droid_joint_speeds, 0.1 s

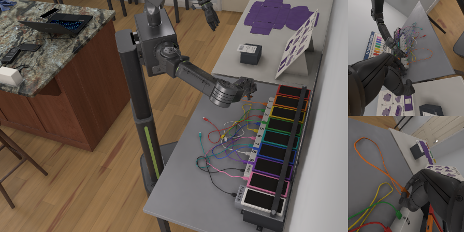R joints 82 62 -115 109 74 -22 -20, 472 -205 100, 21 -8 -98, 36 93 0, 3, tips 16 28 91, 15 48 92, 5 38 53, -9 36 47, -18 35 43. L joints 99 76 -94 130 112 -54 -59, 401 180 316, 34 -6 -94, 18 98 0, 15, tips 14 -20 91, 14 -59 92, 6 -37 62, -8 -34 56, -17 -33 50. Torso joints 859. Base. Camera -87 -1458 1370, 8 70 -71, 97 -22 -11

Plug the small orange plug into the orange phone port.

[0.01, -0.05, 0.09, -0.33, 0.15, 0.06, -0.06, 1.00, 0.000, 0.000, 0.000, 0.000, 0.000, 0.000, 0.000, 0.000, 0.000, 0.000, 0.000, 0.000, 0.000, 0.000, 0.000, 0.00, 0.00, 0.00, 0.00, 0.00, 0.00, 0.00, 0.81, 0.000, 0.000, 0.000, 0.000, 0.000, 0.000, 0.000, 0.000, 0.000, 0.000, 0.000, 0.000, 0.000, 0.000, 0.000, 0.000, 0.000, 0.000, 0.00]
